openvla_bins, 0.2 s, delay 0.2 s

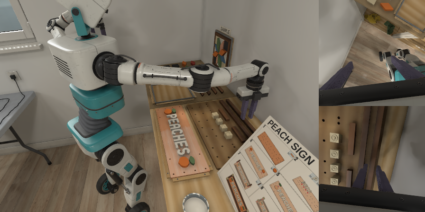R 440 51 913, 8 82 56, 99 -15 7, 29. L -386 -405 1203, 8 82 56, 69 36 -63, 128. Base. Camera 635, -8 -82 -56

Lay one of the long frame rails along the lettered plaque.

129 135 132 128 128 128 58 128 128 128 128 128 128 255 128 128 128
